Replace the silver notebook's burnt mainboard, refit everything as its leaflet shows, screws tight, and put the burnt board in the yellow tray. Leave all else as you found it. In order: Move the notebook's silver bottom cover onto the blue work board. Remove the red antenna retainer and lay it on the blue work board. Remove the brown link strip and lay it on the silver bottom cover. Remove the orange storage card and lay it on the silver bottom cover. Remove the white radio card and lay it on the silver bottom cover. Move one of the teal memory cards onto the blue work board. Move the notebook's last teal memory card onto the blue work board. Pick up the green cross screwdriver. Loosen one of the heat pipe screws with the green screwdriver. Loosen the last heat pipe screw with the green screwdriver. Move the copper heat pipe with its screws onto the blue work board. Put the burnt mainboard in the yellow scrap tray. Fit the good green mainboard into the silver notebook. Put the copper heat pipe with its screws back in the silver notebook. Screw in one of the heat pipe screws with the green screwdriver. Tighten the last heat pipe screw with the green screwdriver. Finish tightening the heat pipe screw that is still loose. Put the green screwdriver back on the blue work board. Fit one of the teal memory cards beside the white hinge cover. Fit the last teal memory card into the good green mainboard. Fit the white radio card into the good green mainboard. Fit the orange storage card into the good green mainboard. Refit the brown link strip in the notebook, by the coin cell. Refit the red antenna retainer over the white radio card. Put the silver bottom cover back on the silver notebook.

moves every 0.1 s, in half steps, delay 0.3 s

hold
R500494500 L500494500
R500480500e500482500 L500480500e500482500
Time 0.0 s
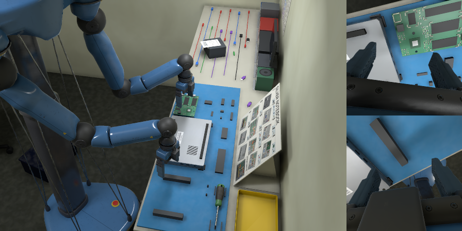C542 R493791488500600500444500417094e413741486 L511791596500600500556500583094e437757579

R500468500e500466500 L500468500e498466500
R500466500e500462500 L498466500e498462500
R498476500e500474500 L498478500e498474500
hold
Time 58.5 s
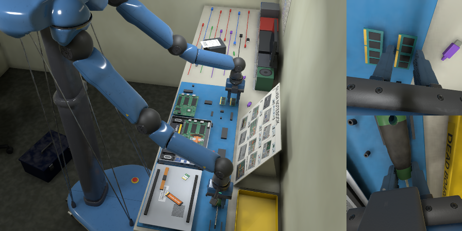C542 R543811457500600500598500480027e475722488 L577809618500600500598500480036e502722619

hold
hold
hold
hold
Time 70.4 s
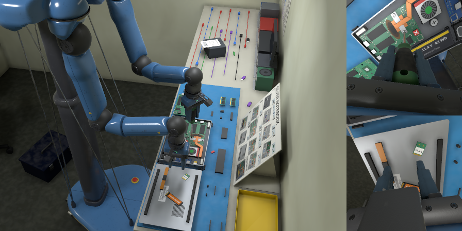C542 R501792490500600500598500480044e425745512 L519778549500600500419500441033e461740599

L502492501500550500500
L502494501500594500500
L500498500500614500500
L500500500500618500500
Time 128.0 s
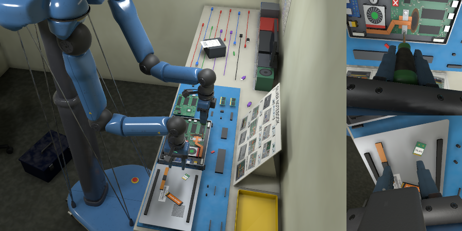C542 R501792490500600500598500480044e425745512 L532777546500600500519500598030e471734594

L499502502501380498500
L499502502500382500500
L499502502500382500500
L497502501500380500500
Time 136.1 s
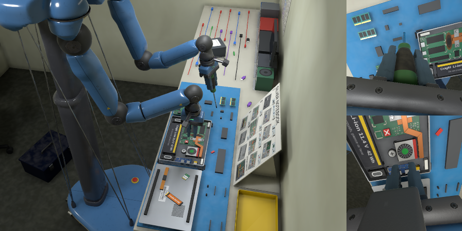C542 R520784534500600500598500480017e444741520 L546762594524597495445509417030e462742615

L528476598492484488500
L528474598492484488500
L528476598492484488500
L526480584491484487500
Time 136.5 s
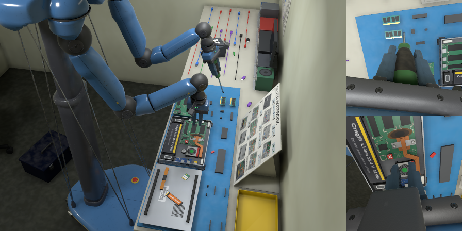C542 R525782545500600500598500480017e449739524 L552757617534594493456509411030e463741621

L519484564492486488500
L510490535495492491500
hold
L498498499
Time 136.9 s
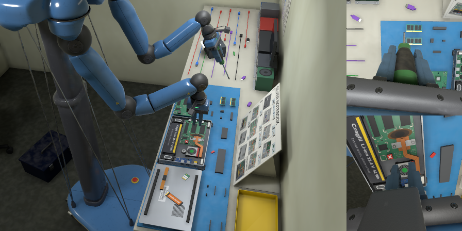C542 R525782544500600500598500480017e449739524 L558753634543590491466506406030e465741626

hold
hold
hold
R500504500 L500504500
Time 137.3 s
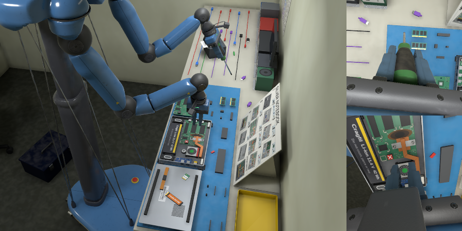C542 R525782544500600500598500480017e449739524 L559752639546588490470505405030e465741628

R500516500e500516500 L500516500e500516500
R498532499e502534501 L500530500e502534501
R498544499e500544500 L498544499e500544500
R500552500e500542500 L500550500e496544498
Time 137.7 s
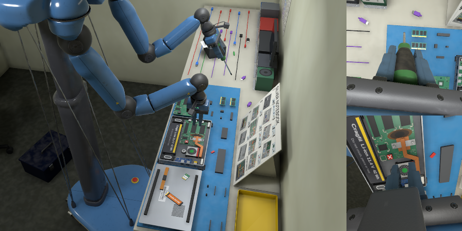C542 R525783544500600500598500480017e449740523 L559753639546588490470505405030e465742628

R500548500e500540500 L500548500e496542498
R500540500e500540500 L500540500e500540500
R500538500e502540501 L498538499e502540501
R500538500e502540501 L498538499e502540501
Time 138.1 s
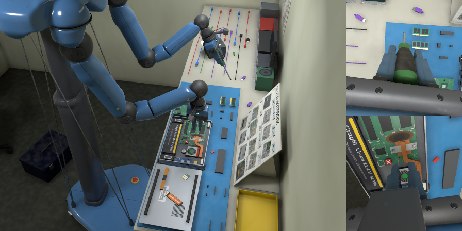C542 R525794544500600500598500480017e448749523 L559763639546588490470505405030e464751627

R500532500e502540501 L500532500e504540502
R500518500e502530501 L500518500e506528501
hold
hold
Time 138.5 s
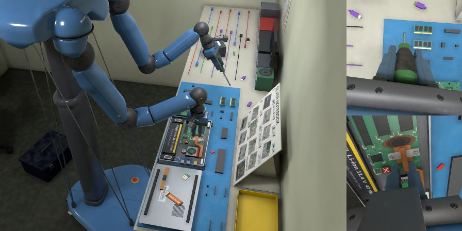C542 R525801544500600500598500480017e449756523 L559771639546588490470505405030e464758627

hold
hold
R498502499
R498516499
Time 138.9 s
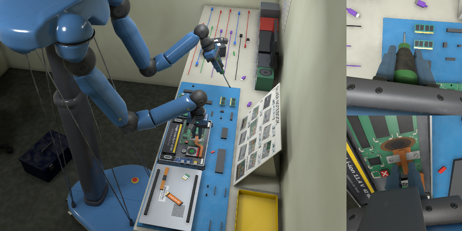C542 R525803544500600500598500480017e449760523 L559773639546588490470505405030e465762628

R500528500
R500528500
R500520500
R500512500
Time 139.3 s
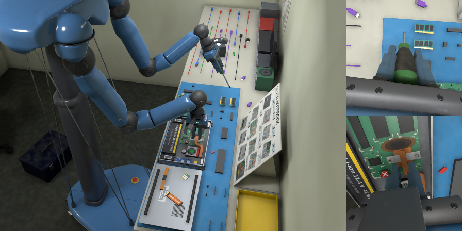C542 R525805544500600500598500480017e448760523 L559773639546588490470505405030e465762628

R500506500
R498504499
hold
hold
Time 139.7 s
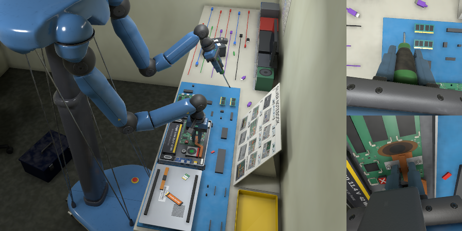C542 R525810544500600500598500480017e448760523 L559773639546588490470505405030e465762628

R500498500500500500493
hold
hold
R500500500
R500500500500500500497
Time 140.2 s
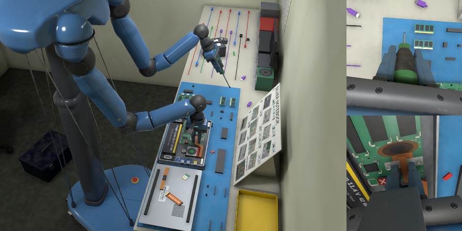C542 R524810544500600500598500480017e448760523 L559773639546588490470505405030e465762628

hold
R500500500500500500497
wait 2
R500498500
R500496500
R500492500
R497492501
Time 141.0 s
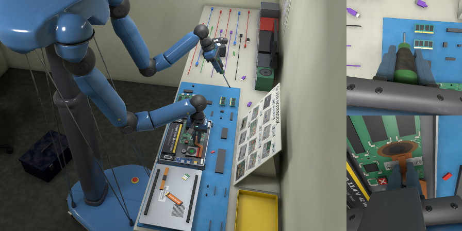C542 R525810544500600500598500480011e448760523 L559773639546588490470505405030e465762628

R497494501
hold
hold
hold
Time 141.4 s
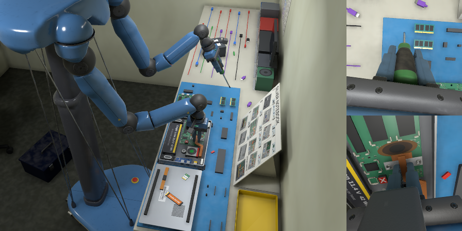C542 R524809544500600500598500480011e448760523 L559773639546588490470505405030e465762628

R500494500
R500488500
R500478500
R504468495
R520472476
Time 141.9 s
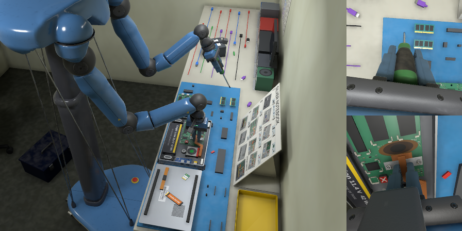C542 R525808544500600500598500480011e448760523 L559773639546588490470505405030e465762628

R541484453
R558492434502500501500 L500498500
R568496423
R570500418503500499500
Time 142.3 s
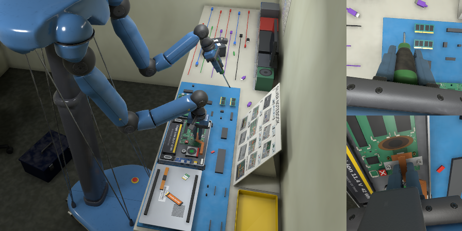C542 R528803541500600500598500480011e452758522 L559773639546588490470505405030e465762628

R569502421
R558504434
R545510450501500498500
R523530473
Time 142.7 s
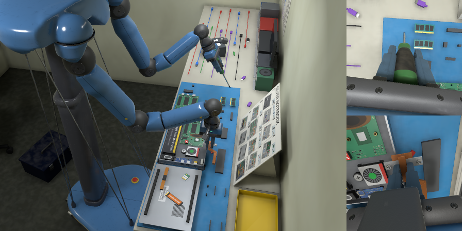C542 R541802526500600502598501480011e462754518 L559773639546588490470505405030e465762628

R506548492
R498540499
R499518502
R499504502
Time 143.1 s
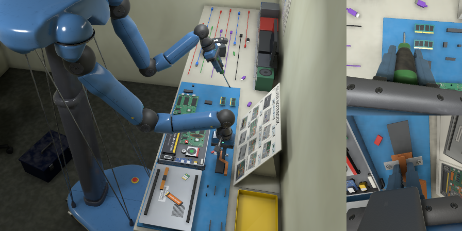C542 R550807515500600503598501480011e470748514 L559773639546588490470505405030e465762628

hold
hold
R500500500500500500505
hold
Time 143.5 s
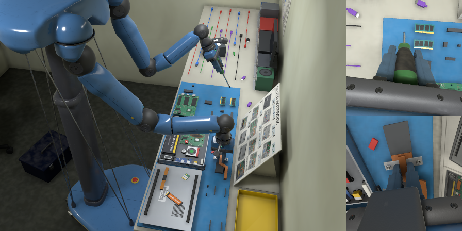C542 R550811515500600503598500480011e470748514 L559773639546588490470505405030e465762628

hold
hold
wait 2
R498486499
R498460499
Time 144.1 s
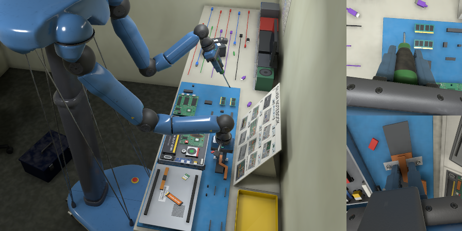C542 R551811515500600503598500480016e470748514 L559773639546588490470505405030e465762628

R490454507500512500510
R477472518499536502500
R461488528499554502500
R451492535499560502500
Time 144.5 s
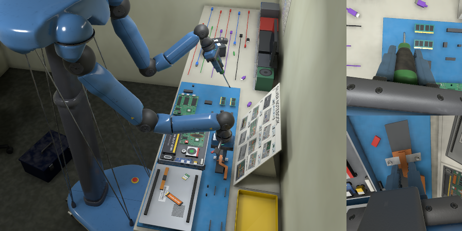C542 R550805516501600503597500477016e469749514 L559773639546588490470505405030e465762628

R445496539499558502500
R444498541499558502500
R445498539499558502500
R447498540499558502500
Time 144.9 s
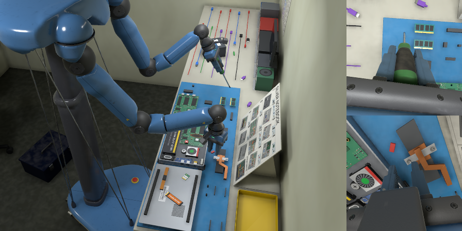C542 R540803523501600502579501438026e460755517 L559773639546588490470505405030e465762628

R447500540499558502500
R445502539499560502500
R445504539501560503500
R447506540502558501500
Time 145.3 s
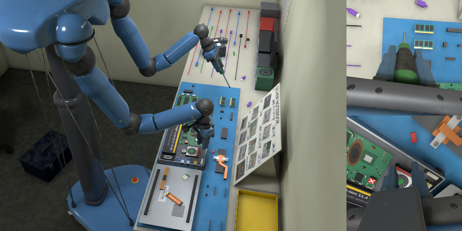C542 R528803532501600501545500410026e450760520 L559773639546588490470505405030e465762628

R451506535500558500500
R458508529499558502500
R474514519499546502500
R490522508500522500500
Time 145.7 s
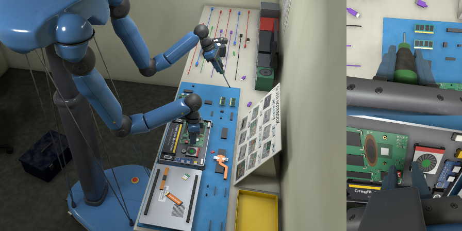C542 R518804539501600501507501400026e443762521 L559773639546588490470505405030e465762628

R497524501
R500518500
R500510500
hold
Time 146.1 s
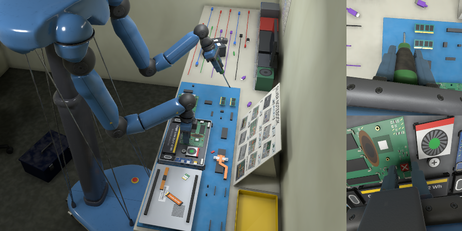C542 R513807543500600500480500402026e438764521 L559773639546588490470505405030e465762628

hold
hold
R503498499497500479500
R505498498491500456500
R503496497488500449500
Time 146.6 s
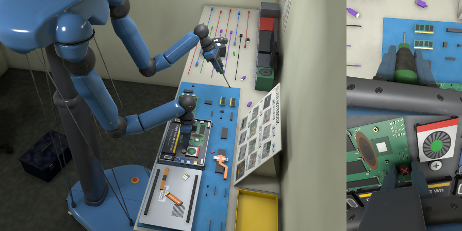C542 R513809543500600500481500402026e437764521 L559773639546588490470505405030e465762628

R503492499489500447500
R503490499489500447500
R505492498492500450500
R503498499494500469500
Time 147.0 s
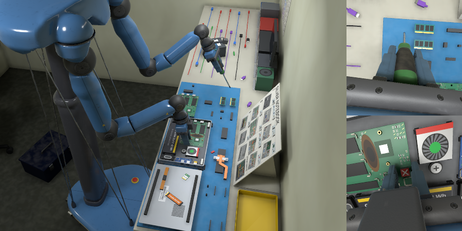C542 R514809542525597495481500402026e425766518 L559773639546588490470505405030e465762628

R500504500499500488482
R500506500
hold
hold
